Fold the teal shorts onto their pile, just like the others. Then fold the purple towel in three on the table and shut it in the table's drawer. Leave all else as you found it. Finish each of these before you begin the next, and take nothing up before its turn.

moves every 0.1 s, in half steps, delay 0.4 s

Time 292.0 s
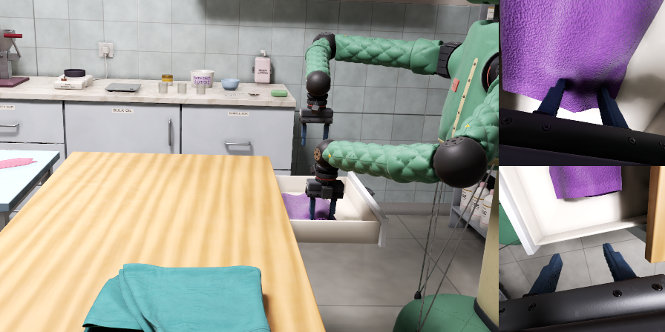C516 R565628752500600500400500493064e588550874 L565670678496600500600504507050e628588571

L510506501500500497504
L510506501
L509506502500500497503
L510506501
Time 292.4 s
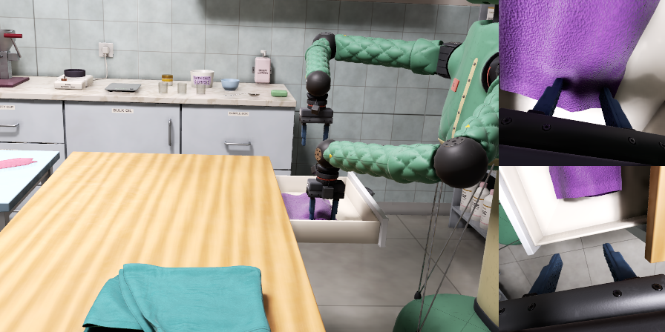C516 R565628752500600500400500493064e588550874 L566670678496600500600504507057e628588571

L510506501500500497504
L510506501
L509506502501500496497
hold
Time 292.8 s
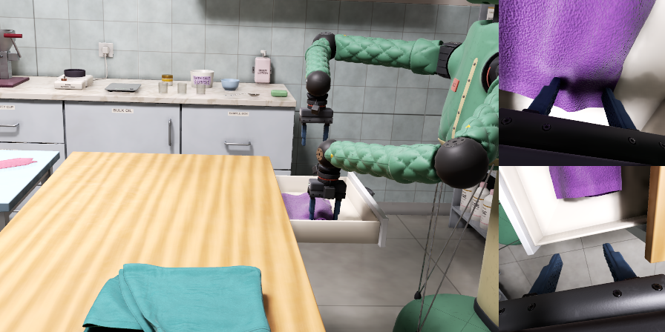C516 R565628752500600500400500493064e588550874 L567670678496600499600504507065e628588571

L507504501e491496505
L507494501e491494505
L507482501
L506470502
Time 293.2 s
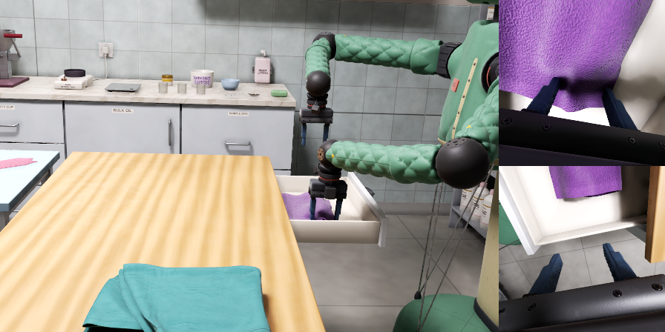C516 R565628752500600500400500493064e588550874 L567670678496600500600504507066e629588570

L503458503500500497503
L503452503500500497500
L503452500500500497500
L502450501
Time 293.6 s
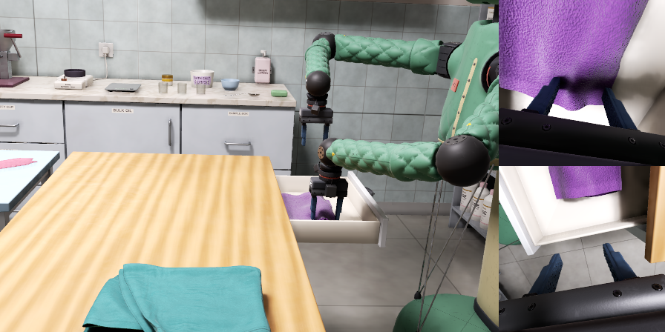C516 R565628752500600500400500493064e588550874 L568668678497600500600503507066e629587570

L502450501
L502454501500500497500
L502456501
L502462501
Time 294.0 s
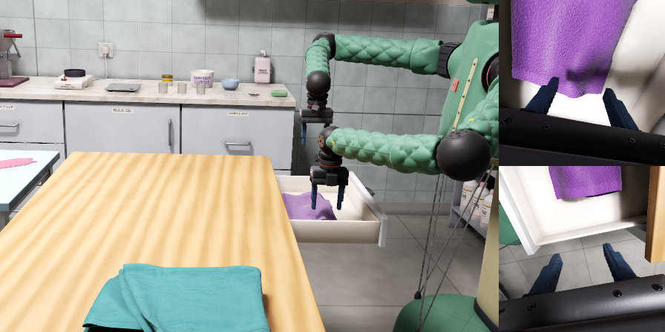C516 R565628752500600500400500493064e588550874 L568658678498600500600502507069e629583569

L503470500e493486502
L503482500
hold
hold
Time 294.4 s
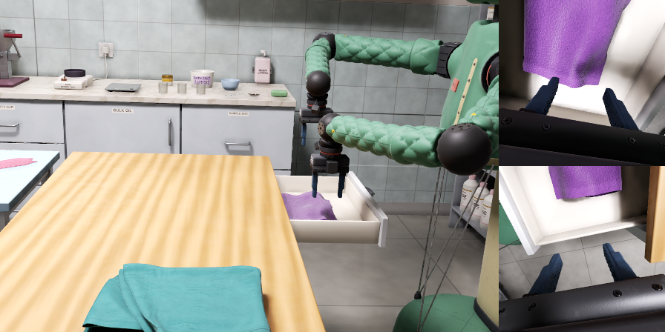C516 R565628752500600500400500493064e588550874 L568649678500600500600500507069e628579568

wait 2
L511494512
L520488522500500500497
L527486530
L530486533
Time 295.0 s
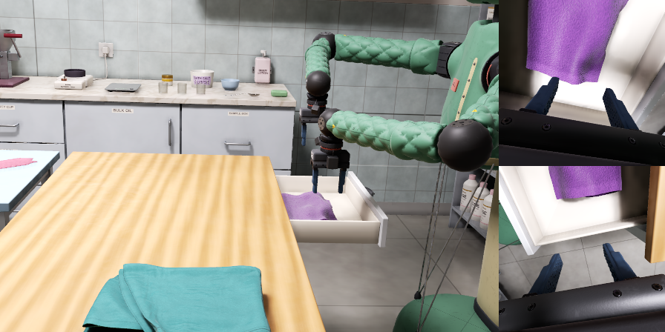C516 R565628752500600500400500493064e588550874 L568646678500600500600500507069e628577568

L536486535
L540484539500502500492
L543484542
L546486541500500500494
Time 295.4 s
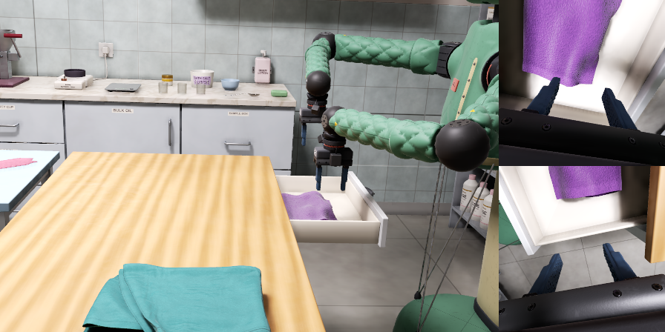C516 R565628752500600500400500493064e588550874 L572645682500600500600500507066e626577569

L548488543
L552488544500500500492e472508527
L552492541e474508525
L555494541501502498493e475510526
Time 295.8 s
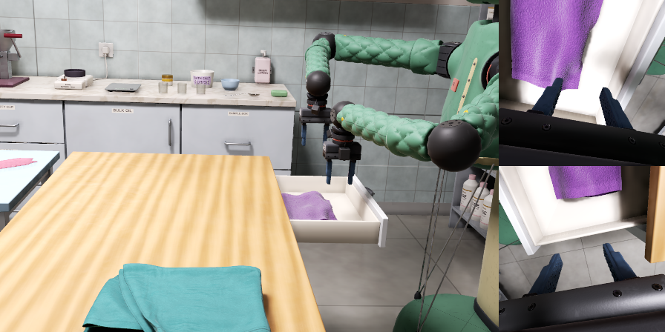C516 R565628752500600500400500493064e588550874 L580642690500600500600500506058e623578572

L553498537
L551502532500500500495
L551508530
L548512527
